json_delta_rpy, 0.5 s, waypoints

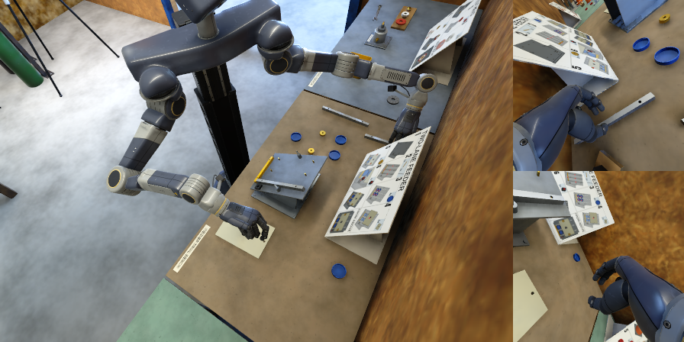R 569 -144 182, 50 0 -87, 51 81 29, 31, tips 15 24 125, 24 70 126, 6 69 126, -10 41 66, -22 39 60. L 437 567 51, 0 0 -100, -55 83 0, 24, tips 15 -28 124, 24 -67 126, 6 -67 126, -10 -40 66, -21 -39 60. Base. Camera 859 -201 1008, -51 17 -84, 46 88 -10

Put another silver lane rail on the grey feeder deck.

{"right": {"position": {"x": -0.5, "y": 0.2, "z": 0.5}, "thumb": {"thumb_x": 0.2, "thumb_y": -0.4, "thumb_z": 0.0}, "index": {"index_x": 0.0, "index_y": 0.1, "index_z": 0.0}, "middle": {"middle_x": 0.0, "middle_y": 0.1, "middle_z": 0.0}, "ring": {"ring_x": -0.1, "ring_y": 0.1, "ring_z": -0.8}, "little": {"little_x": 0.2, "little_y": 0.0, "little_z": 0.1}}, "left": {"position": {"x": 0.0, "y": 0.0, "z": -14.0}, "rotation": {"roll": -0.1, "pitch": -0.3, "yaw": -0.6}, "grip": 0.23, "thumb": {"thumb_x": 0.0, "thumb_y": -2.4, "thumb_z": 0.0}, "index": {"index_x": 0.0, "index_y": 2.5, "index_z": 0.0}, "middle": {"middle_x": 0.0, "middle_y": 2.5, "middle_z": 0.0}, "ring": {"ring_x": 0.0, "ring_y": 0.0, "ring_z": 0.2}, "little": {"little_x": 0.0, "little_y": -0.1, "little_z": 0.0}}, "base": {"forward": 0.0, "left": -0.2, "turn_left": 0.0}}
